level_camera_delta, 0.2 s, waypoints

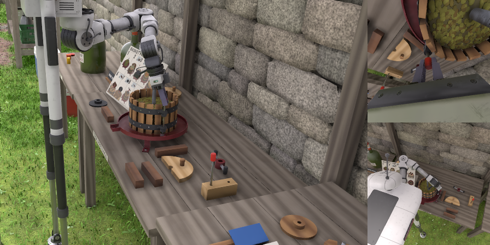R -34 583 1556, 33 94 -3, 9 0 100, 16. Base. Camera 794, 3 40 92, 100 -7 0

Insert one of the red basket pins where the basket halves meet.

R500500500499500500512 B500500500
